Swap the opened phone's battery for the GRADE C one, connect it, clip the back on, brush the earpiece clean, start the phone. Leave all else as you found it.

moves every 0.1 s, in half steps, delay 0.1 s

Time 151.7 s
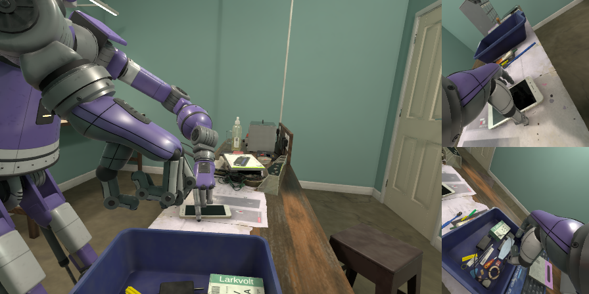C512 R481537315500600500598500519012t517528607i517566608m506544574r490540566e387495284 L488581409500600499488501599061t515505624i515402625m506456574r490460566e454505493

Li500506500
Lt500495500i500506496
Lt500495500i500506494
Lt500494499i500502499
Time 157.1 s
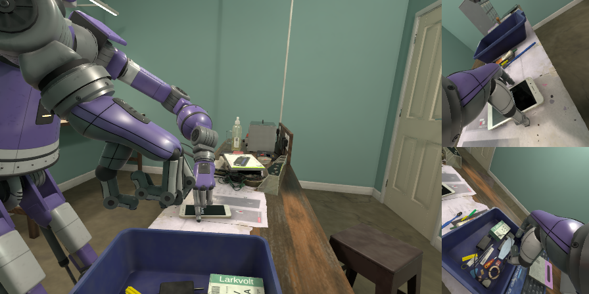C512 R481537315500600500598500519012t517528607i517566608m506544574r490540566e387495284 L488582408500600499488501599061t516506624i515405627m506456573r490459565e454505492

Lm500500497r500500497
Lm500500497r500500497
Lm500500497
hold
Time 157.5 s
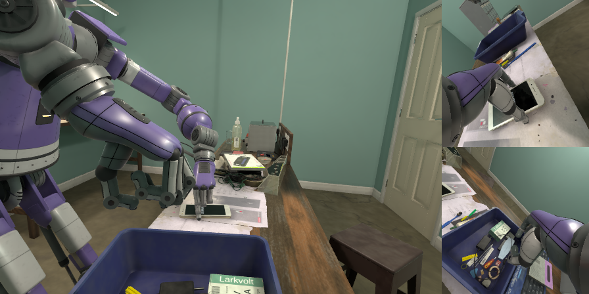C512 R481537315500600500598500519012t517528607i517566608m506544574r490540566e387495284 L488581408500600499488501599052t516502626i515414628m506456569r490459561e454505492

Lm500500497r500499497
L498498502e502492502
L498478502
L499448504m500499498r500499499
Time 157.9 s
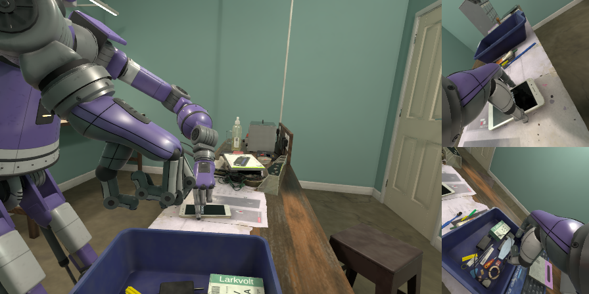C512 R481537315500600500598500519012t517528607i517566608m506544574r490540566e387495284 L488580409500600499489501599050t515500626i515414628m506456565r490458557e454504493

L497420506498498500500t500495500i500500499r500499499
L491412525500490500500t500499500i500496499
L478424553500476500500t500499500i500496499
L469438574500466500500t500510498i500483497m500501511r500502510
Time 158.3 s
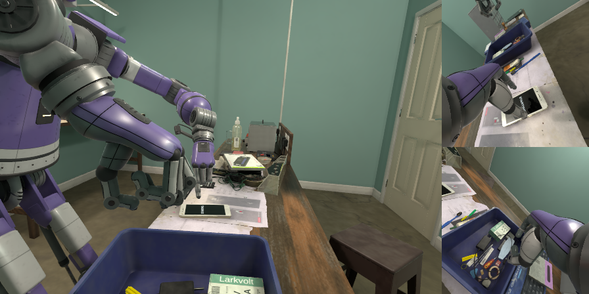C512 R481537315500600500598500519012t517528607i517566608m506544574r490540566e387495284 L486564413501600499483501599041t515493627i515419629m506455563r490457556e453497499

L467446579500462502500
L468450581500462502500
L466448583500462500500
L474460564500472500500i500495498
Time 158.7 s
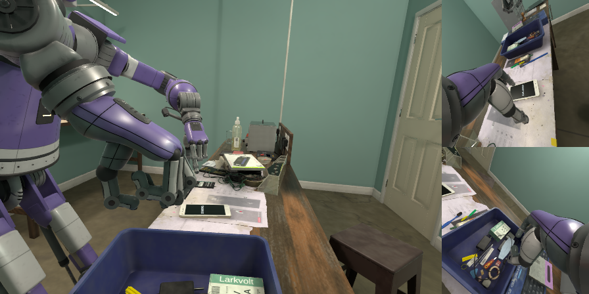C512 R481537315500600500598500519012t517528607i517566608m506544574r490540566e387495284 L479553430501600499457502590056t515502625i515407627m506456574r490459566e440488515

L488482530500486502500i500496498
L497498506t500497500
Lt500501500i500493498
Li500496498
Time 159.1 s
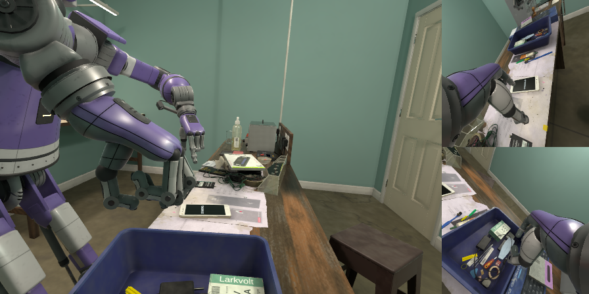C512 R481537315500600500598500519012t517528607i517566608m506544574r490540566e387495284 L477549436501600499448502585055t515501625i515407627m506456574r490459566e431483522

Li500496498
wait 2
Li500496498
Lt500499500i500493498
Lt500494501i500499500m500500499r500500499
Lt500489502i500504501m500500497r500500497
Lt500487501i500507501
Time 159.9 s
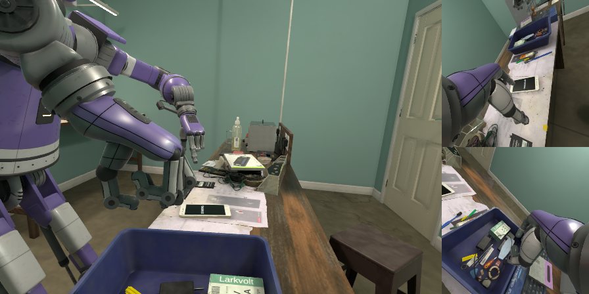C512 R481537315500600500598500519012t517528607i517566608m506544574r490540566e387495284 L477549436501600499448501585057t515502625i515405627m506456574r490459566e431483522

Li500506501m500500497r500500497
Lm500500497r500500497
Lt500512498i500490497m500500503r500500503
hold
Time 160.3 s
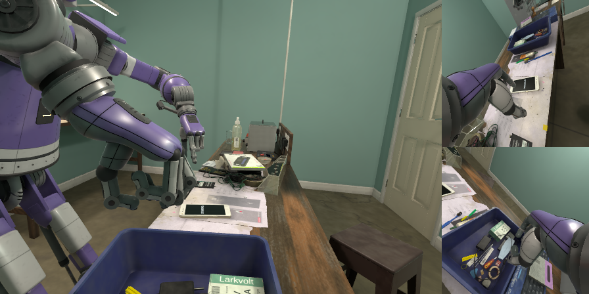C512 R481537315500600500598500519012t517528607i517566608m506544574r490540566e387495284 L477549436501600499448501585041t515490626i515412628m507456570r490459562e431483522

Li500492498
hold
hold
hold
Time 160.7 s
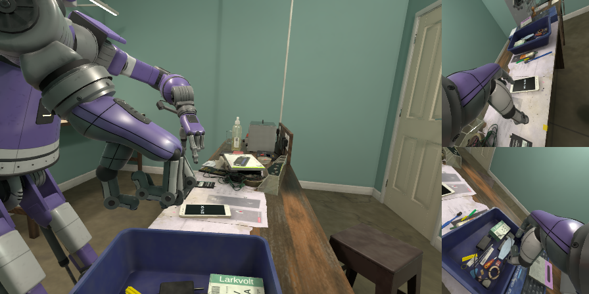C512 R481537315500600500598500519012t517528607i517566608m506544574r490540566e387495284 L477549436501600499448501585058t515502624i515403626m506456574r490459566e431483522

hold
hold
hold
hold
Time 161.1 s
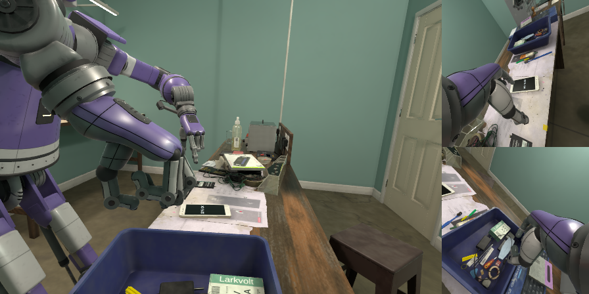C512 R481537315500600500598500519012t517528607i517566608m506544574r490540566e387495284 L477549436501600499448501585058t515503624i515403626m506456574r490459566e431483522

hold
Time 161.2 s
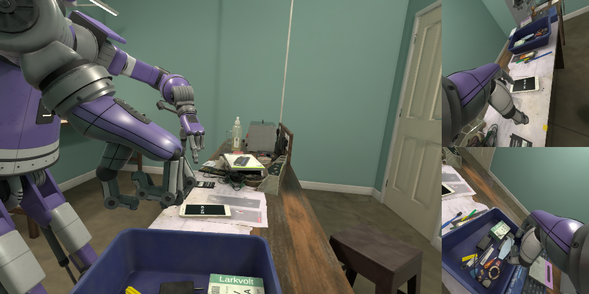C512 R481537315500600500598500519012t517528607i517566608m506544574r490540566e387495284 L477549436501600499448501585058t515503624i515403626m506456574r490459566e431483522

hold
hold
hold
hold
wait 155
done
